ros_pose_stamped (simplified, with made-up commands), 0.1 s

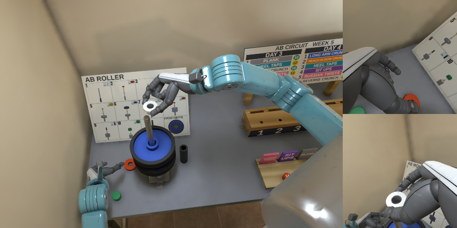R 535 67 1200, 3 78 -62, 100 -4 0, 19, tips 17 23 124, 18 69 125, 7 45 63. L 616 225 903, 36 -76 -54, -69 -60 39, 43, tips 15 -7 125, 15 -87 126, 6 -43 74. Base. Camera 140 232 1683, 54 -32 -78, -56 -83 -5
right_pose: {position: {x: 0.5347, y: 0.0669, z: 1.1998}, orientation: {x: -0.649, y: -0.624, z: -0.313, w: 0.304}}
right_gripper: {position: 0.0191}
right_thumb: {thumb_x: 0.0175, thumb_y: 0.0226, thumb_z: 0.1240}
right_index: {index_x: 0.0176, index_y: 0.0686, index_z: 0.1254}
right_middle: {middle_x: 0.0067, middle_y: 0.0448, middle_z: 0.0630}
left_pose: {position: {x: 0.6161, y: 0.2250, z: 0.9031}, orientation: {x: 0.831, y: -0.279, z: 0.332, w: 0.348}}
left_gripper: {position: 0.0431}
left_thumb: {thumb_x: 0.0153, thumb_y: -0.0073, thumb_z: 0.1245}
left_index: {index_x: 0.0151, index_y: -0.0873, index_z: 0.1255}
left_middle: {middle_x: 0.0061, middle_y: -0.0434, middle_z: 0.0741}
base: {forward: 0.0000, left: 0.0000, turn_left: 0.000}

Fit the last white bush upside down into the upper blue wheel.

right_pose: {position: {x: 0.5356, y: 0.0815, z: 1.1958}, orientation: {x: -0.649, y: -0.623, z: -0.314, w: 0.304}}
right_gripper: {position: 0.0046}
right_thumb: {thumb_x: 0.0200, thumb_y: 0.0486, thumb_z: 0.1159}
right_index: {index_x: 0.0190, index_y: 0.0430, index_z: 0.1162}
right_middle: {middle_x: 0.0067, middle_y: 0.0448, middle_z: 0.0629}
left_pose: {position: {x: 0.6190, y: 0.2238, z: 0.8949}, orientation: {x: 0.811, y: -0.355, z: 0.324, w: 0.335}}
left_gripper: {position: 0.0514}
left_thumb: {thumb_x: 0.0152, thumb_y: -0.0018, thumb_z: 0.1246}
left_index: {index_x: 0.0152, index_y: -0.0917, index_z: 0.1254}
left_middle: {middle_x: 0.0061, middle_y: -0.0435, middle_z: 0.0742}
base: {forward: 0.0000, left: -0.0001, turn_left: 0.000}
